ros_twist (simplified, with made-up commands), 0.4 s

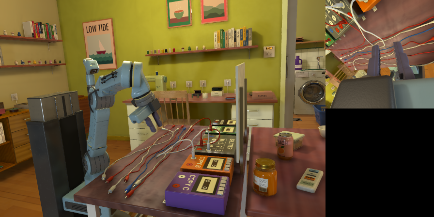R 530 -230 186, 28 29 -92, -34 -86 -37, 23. Base. Camera 853 -972 392, -37 91 -19, 93 36 -7

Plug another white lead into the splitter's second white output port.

twist: {linear: {x: -0.023, y: -0.027, z: -0.029}, angular: {x: -0.54, y: -0.16, z: 0.46}}
gripper: {position: 0.023}
cmd_vel: {linear: {x: 0.000, y: 0.000}, angular: {z: 0.000}}
